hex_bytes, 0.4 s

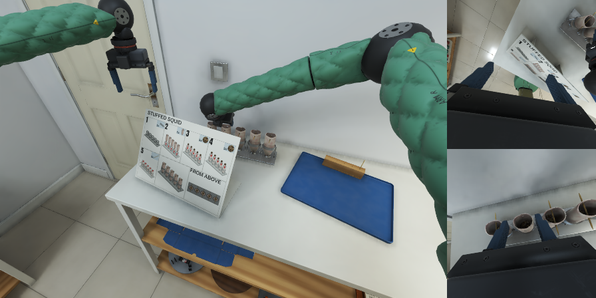R 8 480 781, 24 73 64, 94 0 -34, 55. L -296 267 653, 0 100 0, 100 0 0, 110. Base. Camera 641, 0 63 77, 100 0 0

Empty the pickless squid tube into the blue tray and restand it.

73581091B800800800802800800800800800800000800800800
